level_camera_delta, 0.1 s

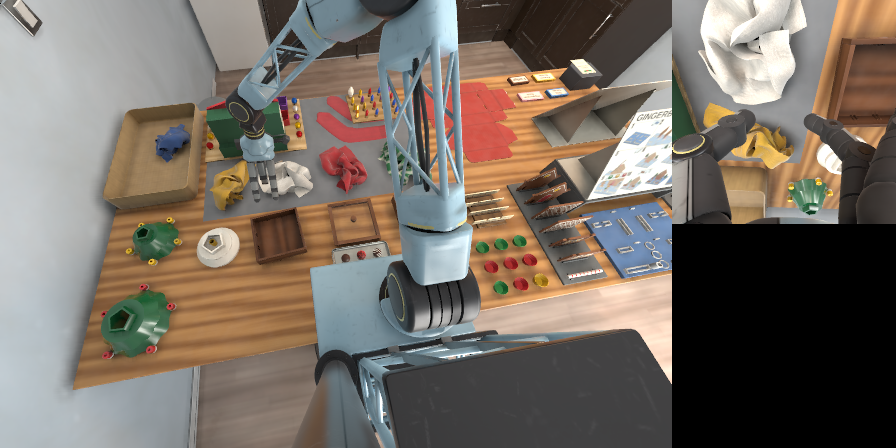R -261 717 557, -10 99 -3, 20 -1 -98, 59, tips 0 -47 176, 30 124 158, 0 35 178, -30 124 158. Base. Camera 1655, 0 90 43, 100 0 0

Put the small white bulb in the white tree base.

R540498556500522505487t500512500i500500499m500497500r500500499
